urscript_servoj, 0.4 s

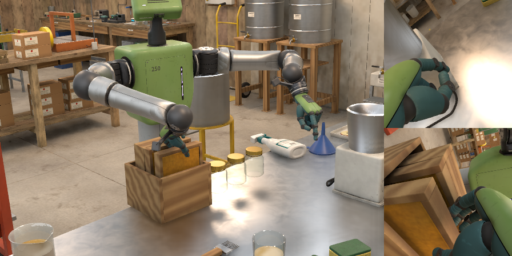R joints 100 35 -113 69 -31 109 15, 493 -184 1062, -19 54 -82, -98 -15 13, 39, tips 14 17 124, 19 69 126, 4 72 125, -13 71 121, -29 68 109. L joints 84 64 -82 109 64 -65 56, 571 282 1043, -2 -13 -99, -100 -8 3, 0, tips 33 -78 94, 29 -110 121, 5 -40 64, -10 -38 59, -22 -37 55. Camera 1857 -992 1626, -81 51 -30, 54 84 -4
servoj([1.7439, 0.6065, -1.9676, 1.2006, -0.5356, 1.9049, 0.2634]) # right
rq_move(152) # right
set_thumb([0.014, 0.017, 0.124]) # right
set_index([0.019, 0.069, 0.126]) # right
set_middle([0.004, 0.072, 0.125]) # right
set_ring([-0.013, 0.071, 0.121]) # right
set_little([-0.029, 0.068, 0.109]) # right
servoj([1.4585, 1.1189, -1.4393, 1.8976, 1.1208, -1.1347, 0.9809]) # left
rq_move(255) # left
set_thumb([0.033, -0.078, 0.094]) # left
set_index([0.029, -0.110, 0.121]) # left
set_middle([0.005, -0.040, 0.064]) # left
set_ring([-0.010, -0.038, 0.059]) # left
set_little([-0.022, -0.037, 0.055]) # left

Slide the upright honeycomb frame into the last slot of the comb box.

servoj([1.8090, 0.6250, -1.9375, 1.2040, -0.5093, 1.9480, 0.3189]) # right
rq_move(165) # right
set_thumb([0.015, 0.022, 0.124]) # right
set_index([0.020, 0.071, 0.126]) # right
set_middle([0.004, 0.071, 0.126]) # right
set_ring([-0.012, 0.072, 0.122]) # right
set_little([-0.028, 0.074, 0.109]) # right
set_index([0.029, -0.110, 0.122]) # left
set_middle([0.005, -0.040, 0.065]) # left
set_ring([-0.010, -0.037, 0.059]) # left
